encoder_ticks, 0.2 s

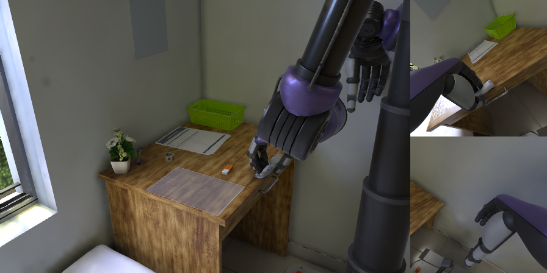R joints -39 1 -30 141 -57 -112 96, 205 -329 1017, 0 0 -100, 3 -100 0, 118, tips 16 -21 214, 37 123 219, 7 123 219, -22 124 213, -48 128 191. L joints 18 7 -89 85 -29 -78 95, 431 -99 774, 15 -2 -99, -99 1 -15, 24, tips 26 -51 218, 37 -100 219, 7 -102 219, -22 -102 213, -49 -106 191. Torso joints 806. Camera -24 1036 1445, 50 -76 -41, -84 -54 -2
1604,2054,1710,3647,1401,778,3137,118,16,-21,214,37,123,219,7,123,219,-22,124,213,-48,128,191,2256,2127,1031,3020,1720,1155,3133,24,26,-51,218,37,-100,219,7,-102,219,-22,-102,213,-49,-106,191,806

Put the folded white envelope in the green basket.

1605,2054,1710,3647,1401,777,3135,118,16,-22,215,37,124,220,7,123,220,-22,124,213,-48,128,191,2262,2132,1047,3028,1766,1167,3111,25,26,-51,217,37,-101,220,7,-102,220,-22,-103,213,-49,-106,191,806
